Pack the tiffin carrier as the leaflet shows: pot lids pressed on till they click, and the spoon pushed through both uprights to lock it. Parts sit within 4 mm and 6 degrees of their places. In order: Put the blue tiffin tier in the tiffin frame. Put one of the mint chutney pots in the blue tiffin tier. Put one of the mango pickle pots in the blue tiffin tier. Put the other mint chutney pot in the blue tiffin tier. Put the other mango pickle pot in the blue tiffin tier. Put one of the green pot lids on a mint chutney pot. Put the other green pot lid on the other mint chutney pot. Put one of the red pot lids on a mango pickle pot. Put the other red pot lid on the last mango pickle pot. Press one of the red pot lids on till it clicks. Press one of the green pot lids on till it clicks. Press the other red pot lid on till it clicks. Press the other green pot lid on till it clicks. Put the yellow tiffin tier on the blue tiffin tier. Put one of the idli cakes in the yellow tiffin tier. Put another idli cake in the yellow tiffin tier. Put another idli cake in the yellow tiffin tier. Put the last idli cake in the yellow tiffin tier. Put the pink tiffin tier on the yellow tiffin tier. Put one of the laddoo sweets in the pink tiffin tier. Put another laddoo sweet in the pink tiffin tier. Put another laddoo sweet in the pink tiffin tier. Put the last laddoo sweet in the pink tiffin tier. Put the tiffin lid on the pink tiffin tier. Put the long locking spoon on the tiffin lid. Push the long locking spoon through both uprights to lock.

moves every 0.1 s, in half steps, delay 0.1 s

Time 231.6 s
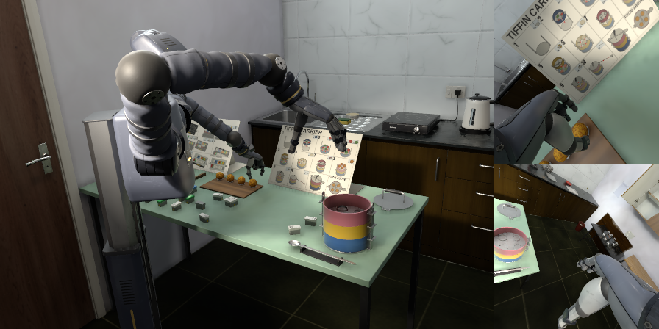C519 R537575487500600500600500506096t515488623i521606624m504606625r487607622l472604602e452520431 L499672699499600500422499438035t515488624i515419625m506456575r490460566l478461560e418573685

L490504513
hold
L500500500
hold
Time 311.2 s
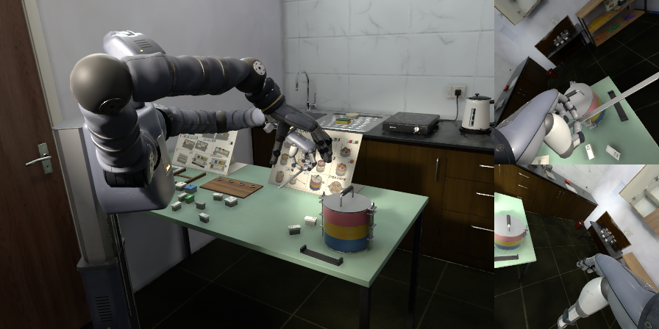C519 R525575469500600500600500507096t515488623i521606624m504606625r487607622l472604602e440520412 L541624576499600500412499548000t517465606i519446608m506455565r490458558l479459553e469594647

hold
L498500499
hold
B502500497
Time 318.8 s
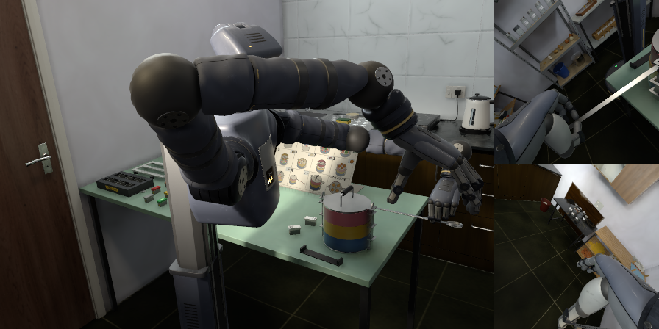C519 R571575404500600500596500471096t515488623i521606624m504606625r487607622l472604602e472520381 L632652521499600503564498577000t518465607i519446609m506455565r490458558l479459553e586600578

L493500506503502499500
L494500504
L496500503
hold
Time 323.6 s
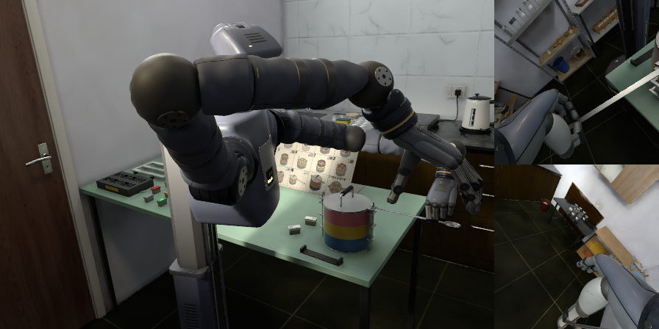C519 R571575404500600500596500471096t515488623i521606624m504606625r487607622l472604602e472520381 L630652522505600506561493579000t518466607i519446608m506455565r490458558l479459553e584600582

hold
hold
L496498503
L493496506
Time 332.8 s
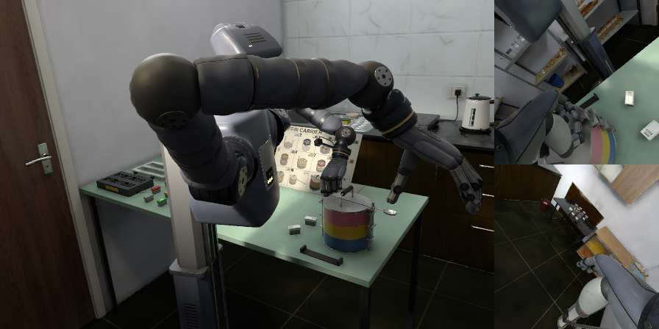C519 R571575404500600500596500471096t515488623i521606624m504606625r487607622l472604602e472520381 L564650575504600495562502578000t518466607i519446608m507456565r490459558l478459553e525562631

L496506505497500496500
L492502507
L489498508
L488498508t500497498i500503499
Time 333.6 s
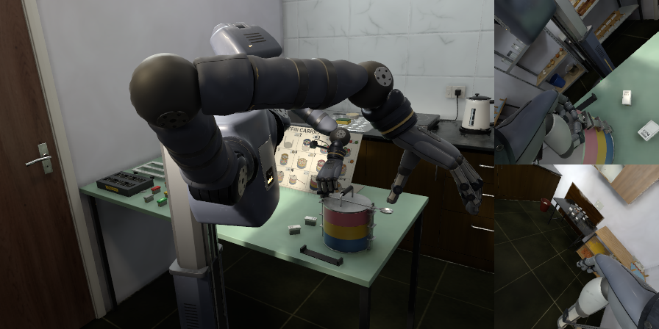C519 R571575404500600500596500471096t515488623i521606624m504606625r487607622l472604602e472520381 L561652577506600493562502578000t517466606i519446608m507456565r490459558l478459553e522559631

Lt500504500i499492500m500500504r500500502l500500502
Lt500501500m500500506r500502503l500500503
Lt500499500m500500506r500502504l501502505
L501500498m499500505
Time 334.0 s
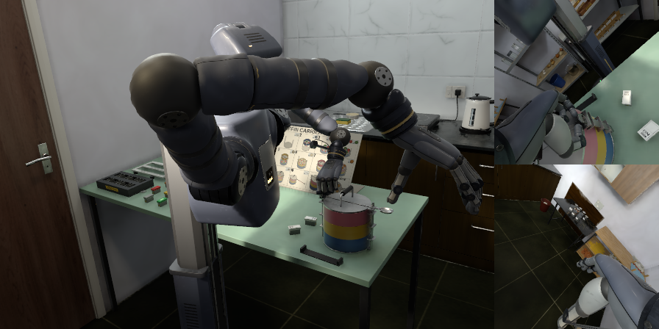C519 R571575404500600500596500471096t515488623i521606624m504606625r487607622l472604602e472520381 L561652577506600493562502578008t517470607i518438608m507456569r490459560l478459555e522559631

L511500492r500500502l501501503
L518500484m500500502r500500502l500500502
L514500489
Lr500499501
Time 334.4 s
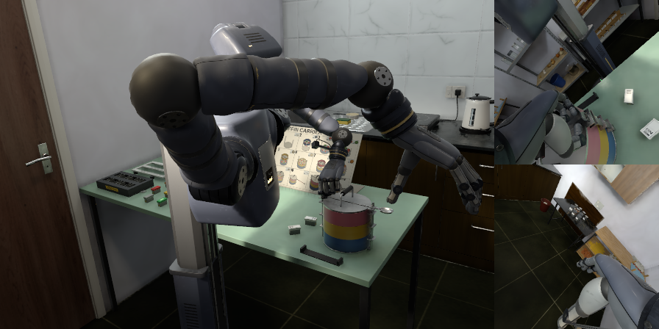C519 R571575404500600500596500471096t515488623i521606624m504606625r487607622l472604602e472520381 L563652576506600493562502578007t517469606i518437608m506456573r490461564l479461559e524561631

Lr500499501
Lr500499501
hold
hold
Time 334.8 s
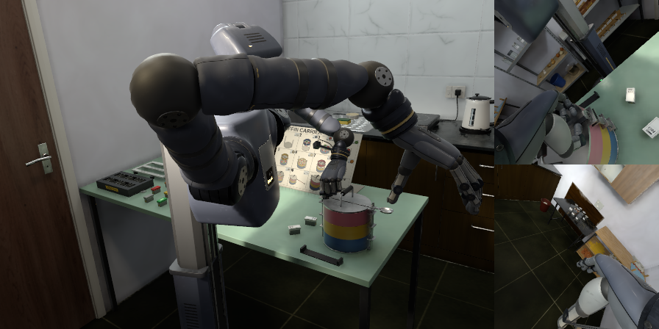C519 R571575404500600500596500471096t515488623i521606624m504606625r487607622l472604602e472520381 L564652575506600493562502578007t517469606i518437608m506456574r490460565l479461560e524561631

L503502499499500497500
hold
L501502498500502496500
L501504498
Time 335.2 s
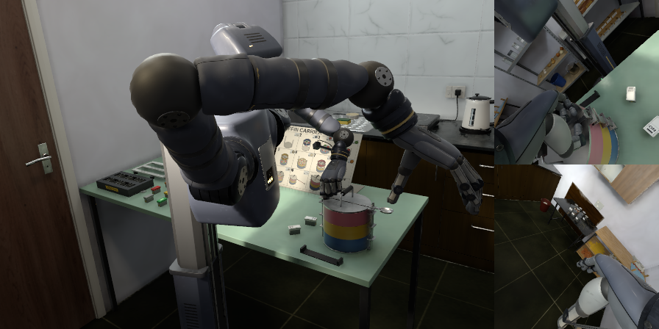C519 R571575404500600500596500471096t515488623i521606624m504606625r487607622l472604602e472520381 L564652575508599492562501578007t517469606i518437608m506456574r490460566l479461560e524561631

L503502499501502498500t500495500i501505500
hold
L500500500i500505500
Li500505500
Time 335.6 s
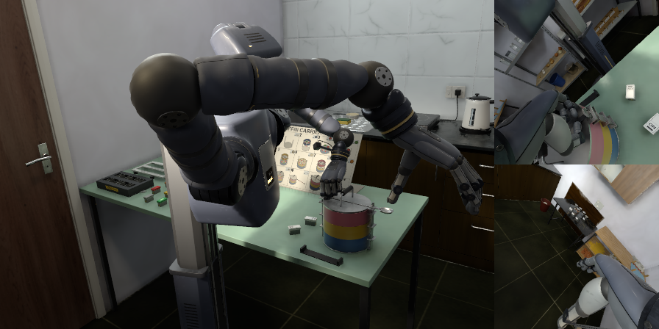C519 R571575404500600500596500471096t515488623i521606624m504606625r487607622l472604602e472520381 L565652575509599492563500577001t517465607i519441608m506456574r490460566l479461560e524562631

Lt500499500i500505500
Lt500499500i501505500
Lt500501499i500502499
Lt501498497i501503497m500500497r500500497l500500498
L498500504
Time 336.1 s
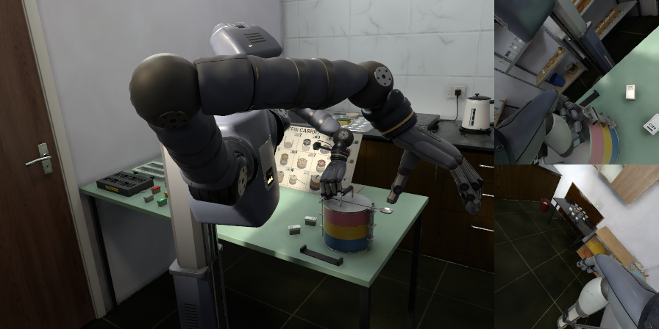C519 R571575404500600500596500471096t515488623i521606624m504606625r487607622l472604602e472520381 L565652575509599493563500577000t517465607i519446608m507456574r490460566l479461560e524561631

L492500507t501495498i501504498m500500497r500500497l501500497
L486500511m500500497r500500497
L484500510m500500497r500500497l501499498
L488500508t500498499i500502499m500500499r500500499l500500499
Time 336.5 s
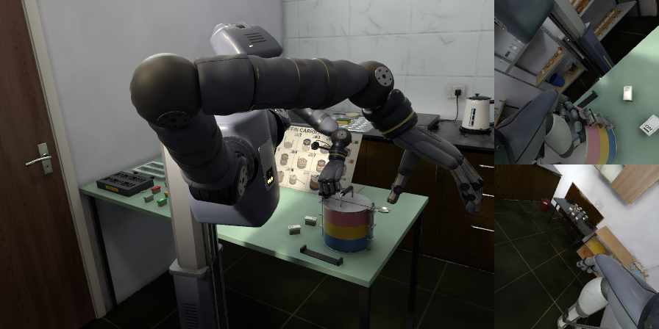C519 R571575404500600500596500471096t515488623i521606624m504606625r487607622l472604602e472520381 L563652577509599493563500577000t518465606i519445608m507456569r490460561l479460556e523560631

Lt500500499i500500499m500500502r500500502l500500501
L499500502t500502500i500498500r500500502
Lt500503501i500497500
Lt500505500i499493500m500500501r500500501l500500501
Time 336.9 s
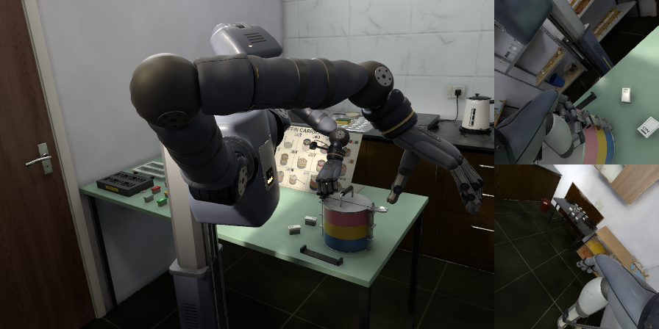C519 R571575404500600500596500471096t515488623i521606624m504606625r487607622l472604602e472520381 L562652577509599492563500577001t518466606i519444608m507456570r490460562l479460557e522559631

Lt500502500i499494500m500500502r500500502l500500502
Lm500500503
Lr500500502
L500492500l500501501
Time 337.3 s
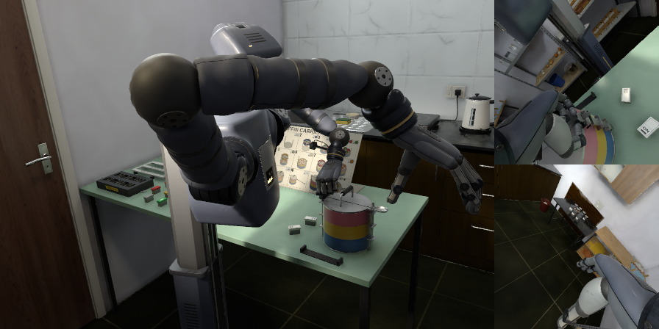C519 R571575404500600500596500471096t515488623i521606624m504606625r487607622l472604602e472520381 L562652577509599492563500577007t518469606i518438608m507456573r490460564l479460559e522559631

L500476500
L500474500
L498486499r500500501
hold
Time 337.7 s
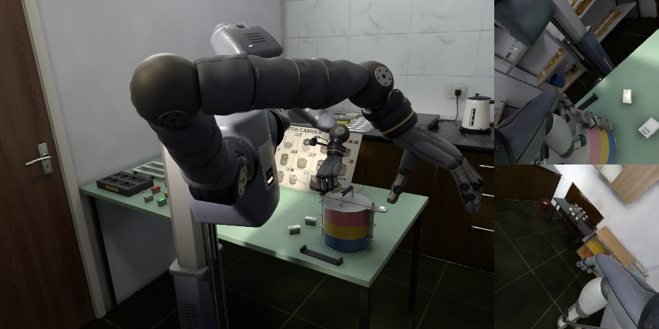C519 R571575404500600500596500471096t515488623i521606624m504606625r487607622l472604602e472520381 L562648577509599492563500577007t518469606i518438608m507456574r490460565l478461560e520558631

L502500501
hold
hold
hold
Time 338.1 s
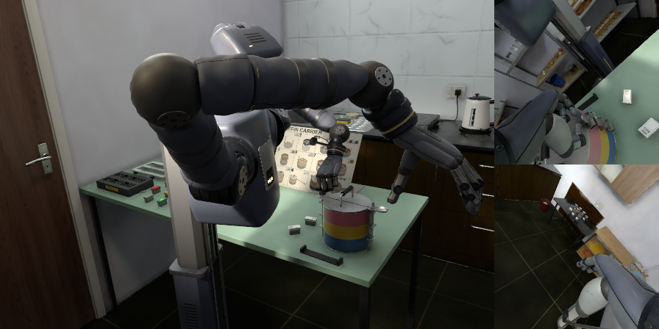C519 R571575404500600500596500471096t515488623i521606624m504606625r487607622l472604602e472520381 L562648577509599492563500577007t518469606i518438608m507456574r490460566l478461560e520558631

L496480500
L490458502t499504500i499496500
L477440507t499512501i498487499
L462430511t498514502i498485500
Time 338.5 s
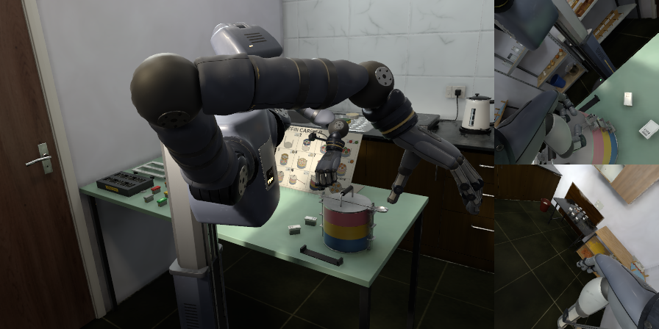C519 R571575404500600500596500471096t515488623i521606624m504606625r487607622l472604602e472520381 L560642578509599492564500577011t517472606i518435608m507456574r490460566l478461560e517555631

L455422512t498511502
L452422513t499505500
L457426513
L461434513
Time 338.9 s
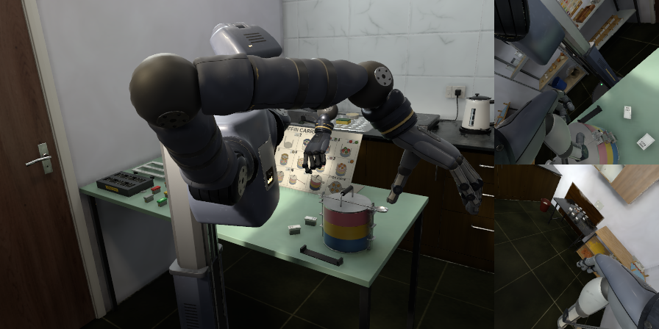C519 R571575404500600500596500471096t515488623i521606624m504606625r487607622l472604602e472520381 L551626581510599493563500577031t515485608i516422608m507456574r490460566l478461560e501546628

L469450510
L480466506500500500500
L490482502
hold
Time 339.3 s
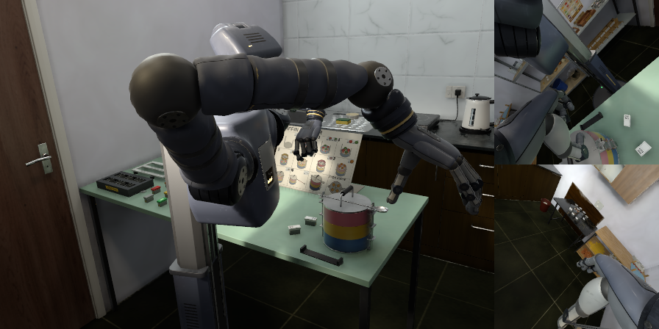C519 R571575404500600500596500471096t515488623i521606624m504606625r487607622l472604602e472520381 L545616582510599493563499577031t516485608i516422608m507456574r490460566l478461560e489542623

L502500501
hold
hold
hold
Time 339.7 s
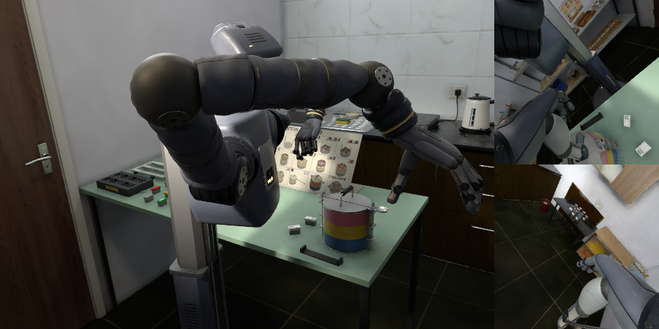C519 R571575404500600500596500471096t515488623i521606624m504606625r487607622l472604602e472520381 L545616582510599493563500577031t516485608i516422608m507456574r490460566l478461560e489541623

hold
hold
hold
hold
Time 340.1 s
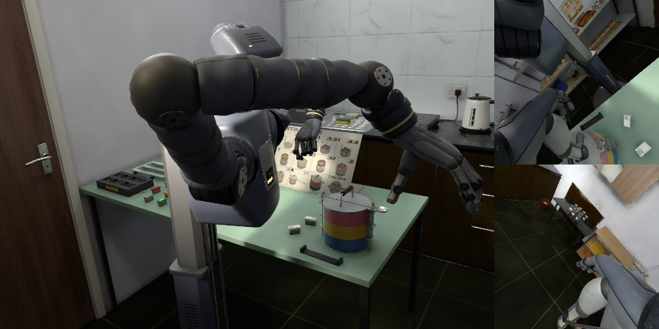C519 R571575404500600500596500471096t515488623i521606624m504606625r487607622l472604602e472520381 L545616582510599493563500577031t516485608i516422608m507456574r490460566l478461560e489541623

hold
hold
hold
hold
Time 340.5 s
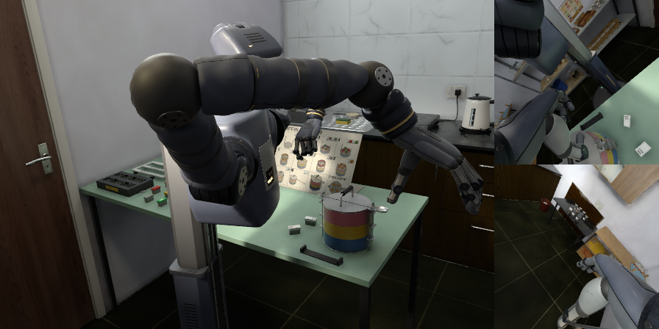C519 R571575404500600500596500471096t515488623i521606624m504606625r487607622l472604602e472520381 L545616582510599493563500577031t516485608i516422608m507456574r490460566l478461560e489541623

done
